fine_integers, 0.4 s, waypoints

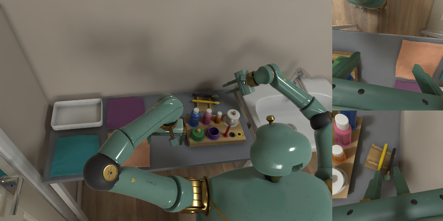R 673 14 156, 25 62 -75, 75 36 56, 25. L 360 313 181, 0 0 -100, 0 100 0, 110. Base. Camera -127 361 996, 61 -5 -79, -1 -100 6
67279,1407,15645,-13470,-25369,-10912,2488,36004,31272,18091,-25,31408,15,11000,0,0,0

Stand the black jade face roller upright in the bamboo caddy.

72353,7041,11872,-17603,-20068,-9854,2488,35994,31296,18083,-24,31403,-1,11000,1,-2,0
